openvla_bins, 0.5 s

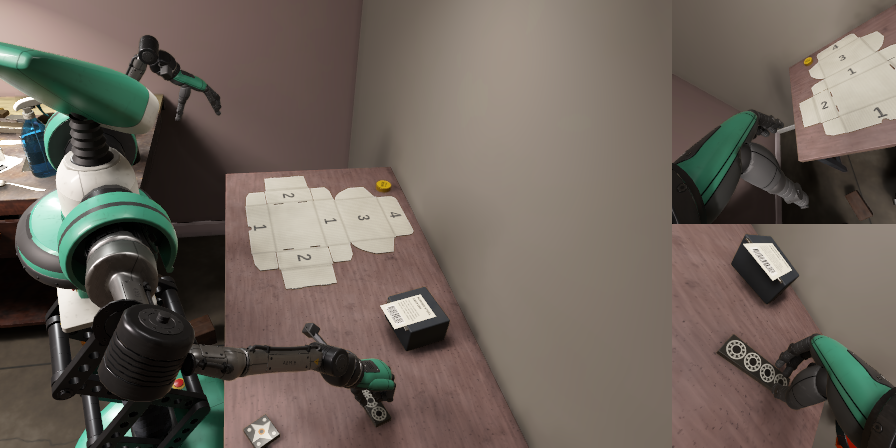R 72 365 989, 3 84 54, 87 -29 40, 19, tips 15 32 125, 25 70 127, 6 62 126, -10 40 66, -21 39 59. L -411 -329 1401, -6 78 63, -88 25 -40, 96, tips 15 12 123, 21 -106 124, 4 -106 125, -13 -107 122, -28 -104 102. Base. Camera 1805, 6 -78 -63

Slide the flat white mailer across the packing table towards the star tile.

127 63 110 128 128 128 39 128 128 128 128 124 127 128 128 128 128 128 128 128 128 128 128 128 128 128 128 128 255 128 128 128 128 128 128 128 128 128 128 128 128 128 128 128 128 128 128
